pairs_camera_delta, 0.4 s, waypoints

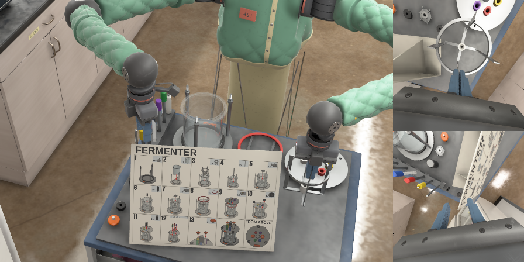R -144 1 1441, -3 73 68, 42 63 -66, 41. L 322 121 1484, -2 74 68, 99 13 -11, 2. Base. Camera 1304, 2 -73 -68

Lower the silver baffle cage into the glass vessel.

R: position x=-1 y=+1 z=+0 | L: position x=-101 y=-107 z=+21 rotation rx=+0.1 ry=+1.8 rz=+1.4 grip=-2 | base forward=+0 left=+0 turn_left=+0.0
